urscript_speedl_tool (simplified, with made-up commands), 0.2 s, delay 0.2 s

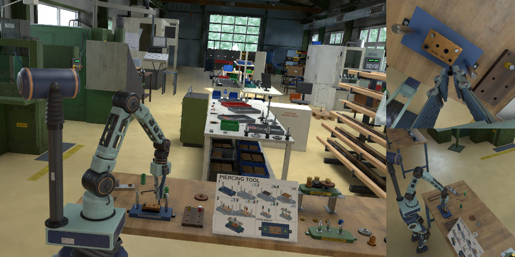R -119 777 1684, 1 100 -1, 73 0 68, 12. Base. Camera 906, 2 23 97, 100 -8 0

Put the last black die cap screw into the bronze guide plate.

speedl(in_tool([0.000, 0.000, 0.000, 0.00, 0.00, 0.00]), a=5)
rq_move(255)
set_base([0.000, 0.000, 0.00])
